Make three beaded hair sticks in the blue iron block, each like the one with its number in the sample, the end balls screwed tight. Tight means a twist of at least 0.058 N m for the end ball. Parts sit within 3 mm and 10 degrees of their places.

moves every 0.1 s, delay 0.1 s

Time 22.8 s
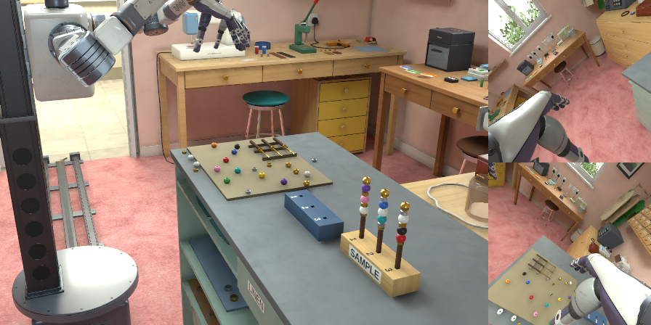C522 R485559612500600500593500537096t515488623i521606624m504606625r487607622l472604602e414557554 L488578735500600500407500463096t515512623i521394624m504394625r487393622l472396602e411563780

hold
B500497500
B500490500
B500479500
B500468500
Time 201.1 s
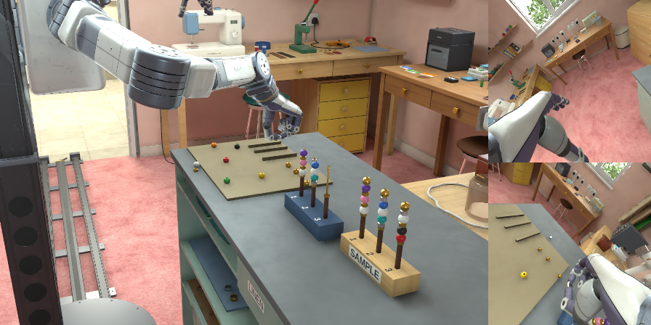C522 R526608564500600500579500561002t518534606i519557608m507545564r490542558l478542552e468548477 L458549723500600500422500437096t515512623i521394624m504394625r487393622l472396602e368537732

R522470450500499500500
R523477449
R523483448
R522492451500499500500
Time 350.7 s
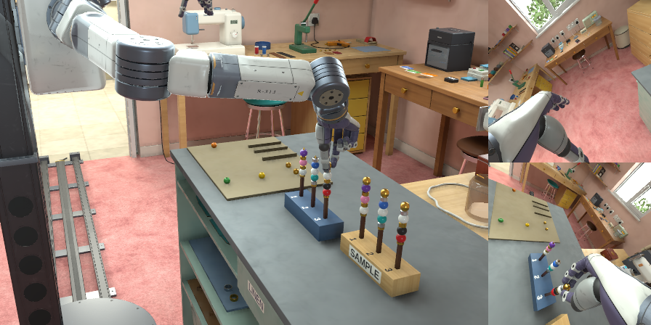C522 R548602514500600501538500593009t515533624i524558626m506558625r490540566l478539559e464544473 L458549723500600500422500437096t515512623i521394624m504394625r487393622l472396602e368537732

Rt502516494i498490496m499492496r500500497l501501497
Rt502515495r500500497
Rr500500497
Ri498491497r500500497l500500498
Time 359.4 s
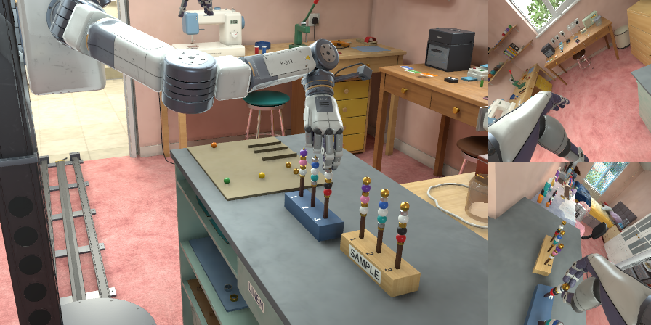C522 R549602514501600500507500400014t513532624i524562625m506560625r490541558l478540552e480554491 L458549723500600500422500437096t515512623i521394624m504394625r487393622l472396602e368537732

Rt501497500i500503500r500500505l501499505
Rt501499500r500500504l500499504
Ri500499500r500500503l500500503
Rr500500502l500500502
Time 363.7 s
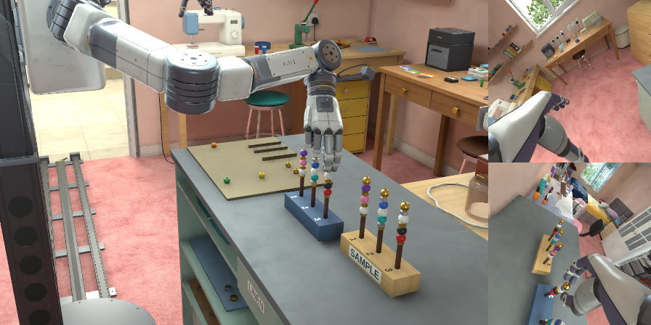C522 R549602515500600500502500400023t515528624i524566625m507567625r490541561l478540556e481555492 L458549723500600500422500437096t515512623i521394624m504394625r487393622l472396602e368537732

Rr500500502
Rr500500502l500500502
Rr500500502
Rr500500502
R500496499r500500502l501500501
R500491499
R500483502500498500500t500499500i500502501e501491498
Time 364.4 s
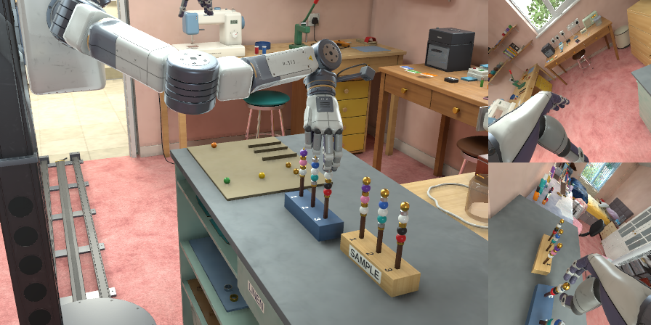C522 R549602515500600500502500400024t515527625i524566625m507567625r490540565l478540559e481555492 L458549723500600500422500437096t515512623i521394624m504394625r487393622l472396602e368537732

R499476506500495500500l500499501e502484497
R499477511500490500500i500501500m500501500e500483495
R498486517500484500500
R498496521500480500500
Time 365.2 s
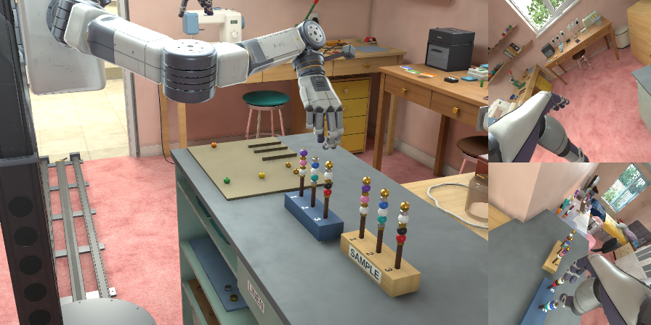C522 R547593525500600500534500406026t514526625i524567625m507568625r490540566l478539560e480549489 L458549723500600500422500437096t515512623i521394624m504394625r487393622l472396602e368537732

R497501522500479500500
R497502522500479500500
R498504523500479500500
R498507523501479500500
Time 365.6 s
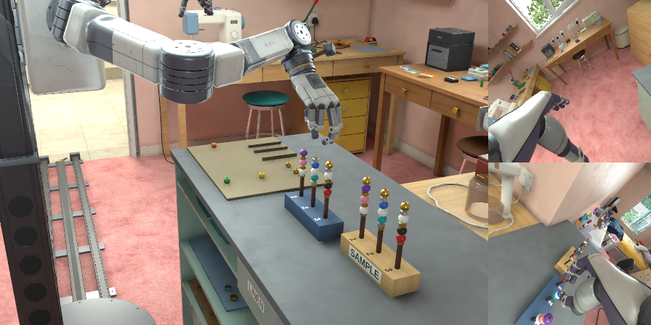C522 R546594533500600500559500419026t514526625i524567625m507568625r490540566l478539560e479549488 L458549723500600500422500437096t515512623i521394624m504394625r487393622l472396602e368537732

R498510523501479500500e498500498
R497511523500478500500e498500498
R498511522500479500500e498501498
R498512522500479500500e498501498
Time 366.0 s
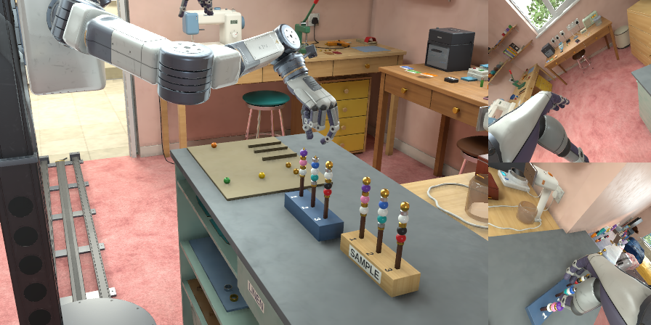C522 R545597541500600500577500436026t514526625i524567625m507568625r490540566l478539560e479549488 L458549723500600500422500437096t515512623i521394624m504394625r487393622l472396602e368537732

R498513522501479500500
R497512523501478500500
R497511522500479500500
R497511522500479500500
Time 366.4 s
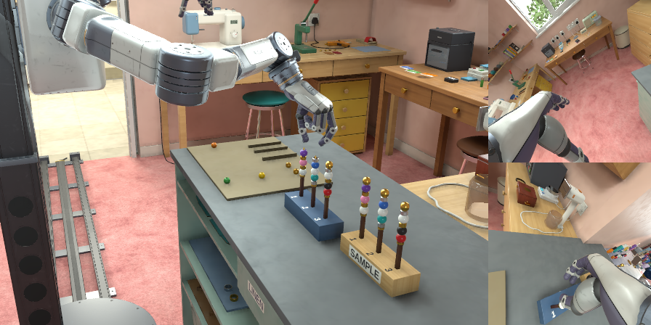C522 R544602550500600500593500463026t514526625i524567625m507568625r490540566l478539560e478550487 L458549723500600500422500437096t515512623i521394624m504394625r487393622l472396602e368537732

R498512523500479499500
R498512523501478500500
R498512523501478500500
R498511522501479500500
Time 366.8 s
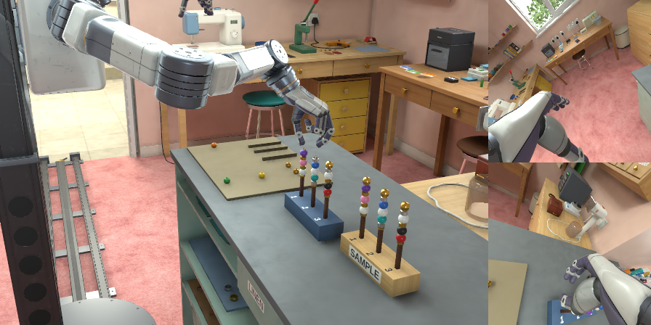C522 R543606559500600500600500490026t514526625i524567625m507568625r490540566l478539560e478552488 L458549723500600500422500437096t515512623i521394624m504394625r487393622l472396602e368537732

R497512522500479499500
R497512522500479500500
R498512522500479500500
R498512523500479500500
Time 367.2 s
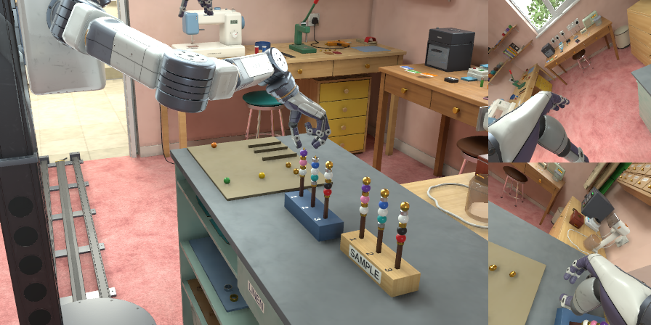C522 R542611567500600500598500518026t514526625i524567625m507568625r490540566l478539560e479554489 L458549723500600500422500437096t515512623i521394624m504394625r487393622l472396602e368537732

R498512523501479500500e505501506
R498511522501479500500
R498510522501479499500
R497512522500479500500
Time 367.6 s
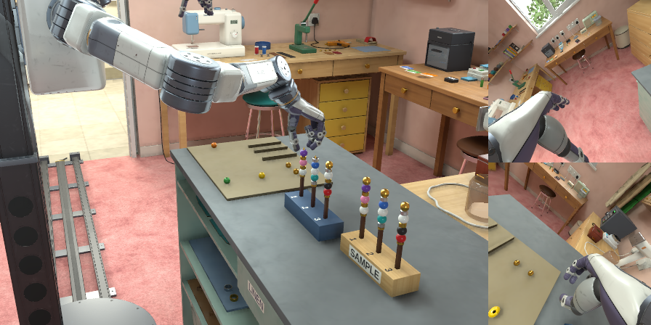C522 R541615576500600500589500545026t514526625i524567625m507568625r490540566l478539560e480554492 L458549723500600500422500437096t515512623i521394624m504394625r487393622l472396602e368537732

R497512523500479500500
R498512522500479500500
R498511523500479500500
R498512522500479500500
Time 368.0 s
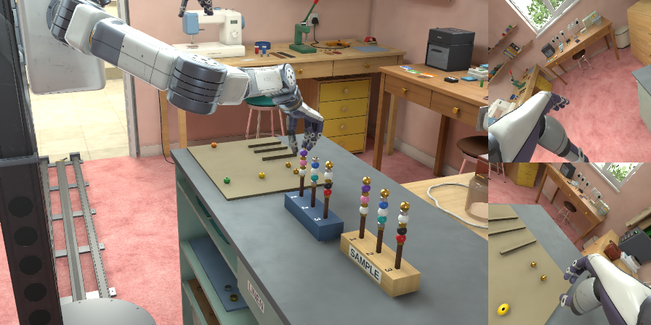C522 R540620584500600500574500568026t514526625i524567625m507568625r490540566l478539560e483556496 L458549723500600500422500437096t515512623i521394624m504394625r487393622l472396602e368537732

R498513522501479499500
R498517519501482499500
R499524514500486500500
R499526509500491500500
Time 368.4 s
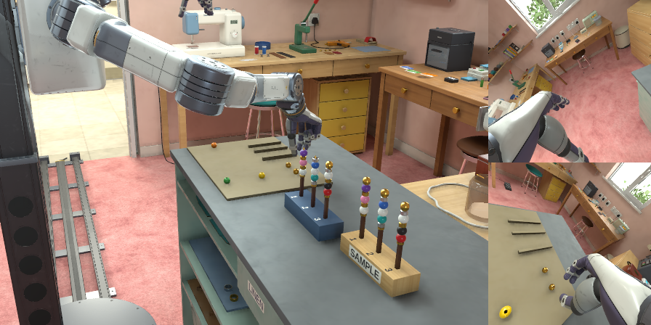C522 R539624591500600500555500583026t514526625i524567625m507568625r490540566l478539560e486559502 L458549723500600500422500437096t515512623i521394624m504394625r487393622l472396602e368537732

R499524505500495500500
R500516502
R500508500
hold
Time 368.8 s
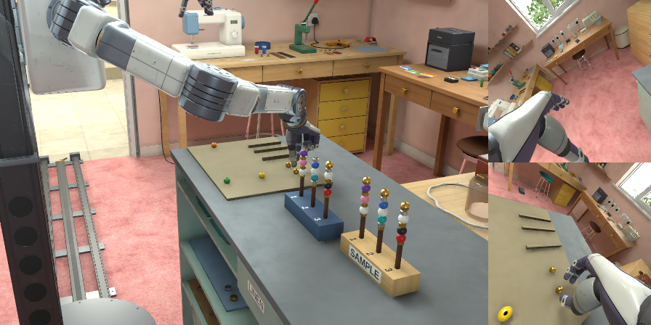C522 R539633595500600500546500589026t514526625i524567625m507568625r490540566l478539560e487563506 L458549723500600500422500437096t515512623i521394624m504394625r487393622l472396602e368537732

hold
hold
R500500500
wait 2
R499504500e502498501
R498508500
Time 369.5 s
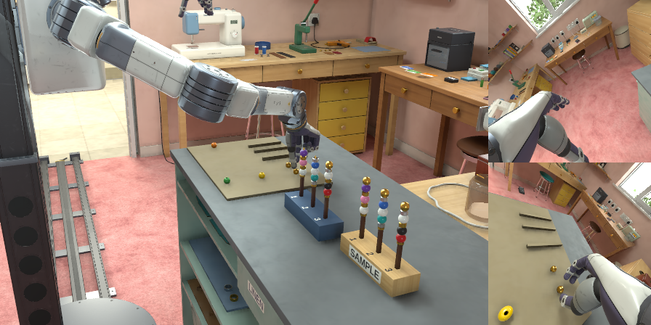C522 R538634595500600500546500589026t514526625i524567625m507568625r490540566l478539560e487563506 L458549723500600500422500437096t515512623i521394624m504394625r487393622l472396602e368537732

R499511500
R499511500
R500511500
R500510500
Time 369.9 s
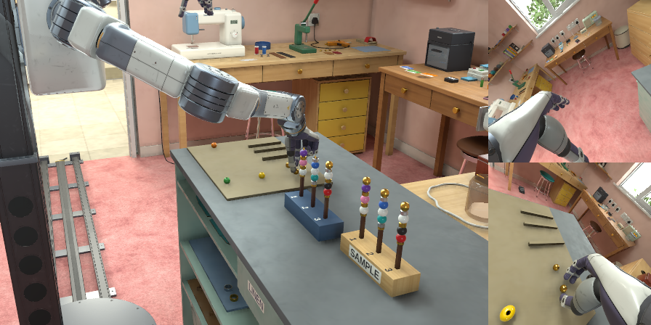C522 R538637595500600500546500589026t514526625i524567625m507568625r490540566l478539560e487564506 L458549723500600500422500437096t515512623i521394624m504394625r487393622l472396602e368538732

hold
hold
Rt501500500
Rt501506500i500496500m500496500
hold
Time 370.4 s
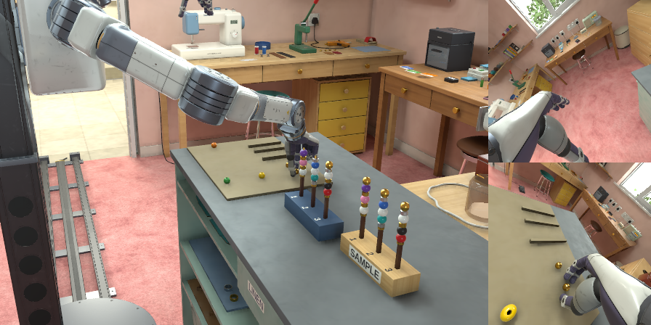C522 R538640595500600500546500589026t514526625i524567625m507568625r490540566l478539560e487565507 L458549723500600500422500437096t515512623i521394624m504394625r487393622l472396602e368538732

Ri500496500m500496500
Rt500505500i500495500m500496500
Rt500505500m500496500
Rt500505500i500495500m500496500
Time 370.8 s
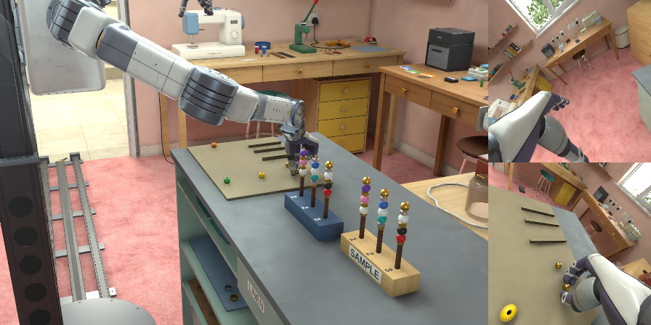C522 R538640595500600500546500589015t515532625i524562625m507563625r490540566l478539560e487565507 L458549723500600500422500437096t515512623i521394624m504394625r487393622l472396602e368538732

R500501500t500506499i500495500m500495500
Rt500501499i500497500m500498500
Rt500506498r500500499l501500499
Rt500509497i499498498m499498498r500500497l501500497
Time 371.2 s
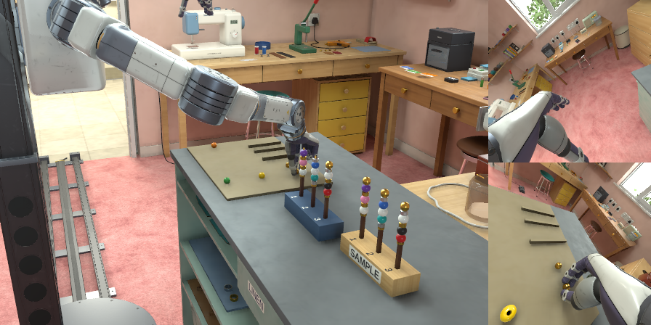C522 R538640595500600500546500589009t515534625i524558626m507559626r490540566l478539560e487565507 L458549723500600500422500437096t515512623i521394624m504394625r487393622l472396602e368538732

hold
Rt501509498i499497499m500497499r500500497l501500497
Rt501508498i499496499m500496499r500500497l501500497
hold
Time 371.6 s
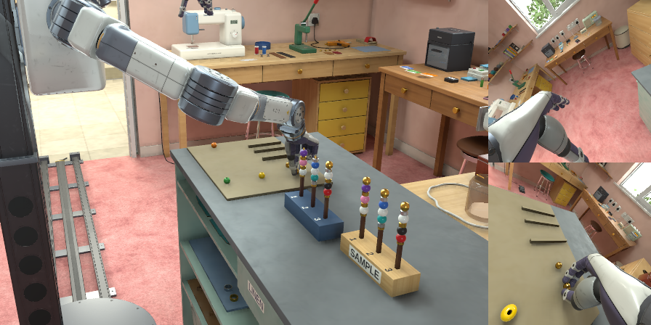C522 R538640595500600500546500589008t515536624i524559625m506560625r490540563l479539556e487565507 L458549723500600500422500437096t515512623i521394624m504394625r487393622l472396602e368538732

Rr500500497l500500498
R500500500
R500496500
R500490500r500501498l500501499
R501480500
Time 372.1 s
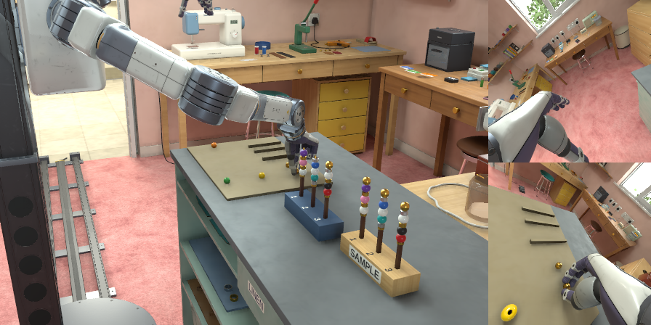C522 R538639595500600500546500589008t515536624i524559625m506560625r490540559l479539554e487565507 L458549723500600500422500437096t515512623i521394624m504394625r487393622l472396602e368538732

R500470497
R501462484500499500500t501507498r499501499l500501499
R501458470500498501500
R502458458500497501500
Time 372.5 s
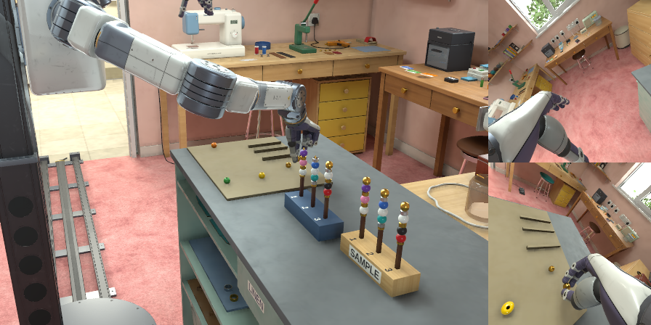C522 R538630593501600500545500589008t515536624i524559625m506560625r490541558l479540553e486561503 L458549723500600500422500437096t515512623i521394624m504394625r487393622l472396602e368538732

R502459453500496500500
R502461451500496500500
R502462451500496500500e480479471
R502462452500496501500e481477474
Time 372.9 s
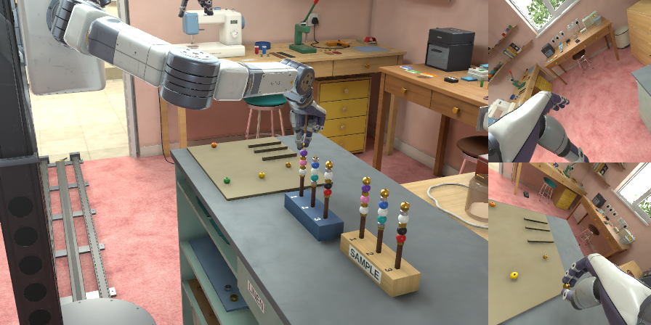C522 R539614576501600500542499591008t515536624i524559625m506560625r490542558l478541552e480553491 L458549723500600500422500437096t515512623i521394624m504394625r487393622l472396602e368538732

R503461451500496501500e480480476
R503462450500496501500e479484478
R503464449500496500500
R503469447499496500500
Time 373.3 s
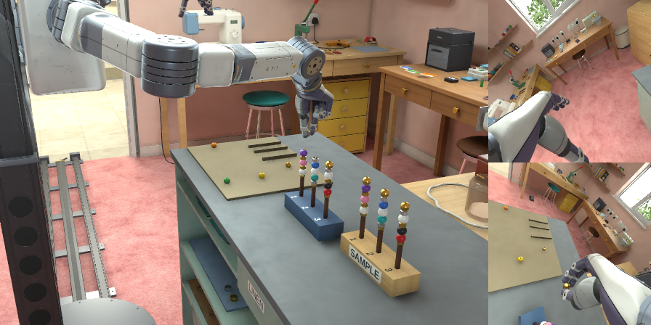C522 R541598555500600501536499593008t515536624i524559625m506560625r490542558l478541552e473545481 L458549723500600500422500437096t515512623i521394624m504394625r487393622l472396602e368538732

R503476445499495500500
R503487448500495501500
R502498453500496501500
R501509467
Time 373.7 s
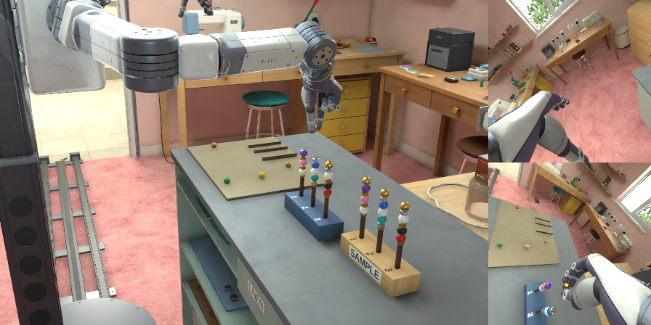C522 R542590536500600501530499595008t515536624i524559625m506560625r490542558l478541552e466541475 L458549723500600500422500437096t515512623i521394624m504394625r487393622l472396602e368537732

R501515480499499500500
R501518492
R501516497
R500511500
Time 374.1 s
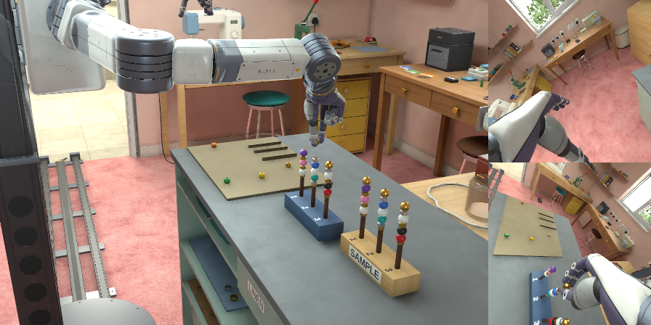C522 R543595528500600500529500596008t515536624i524559625m506560625r490542558l478541552e464541473 L458549723500600500422500437096t515512623i521394624m504394625r487393622l472396602e368537732

hold
hold
hold
hold
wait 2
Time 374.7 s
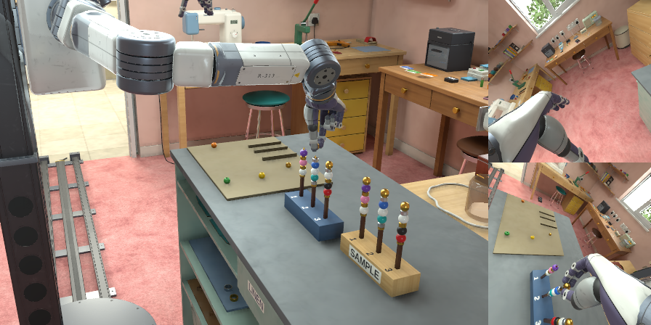C522 R543597528500600500529500596008t515536624i524559625m506560625r490542558l478541552e464542474 L458549723500600500422500437096t515512623i521394624m504394625r487393622l472396602e368537732

R500501500
R500502500
R501504500
R501506500
R501506500
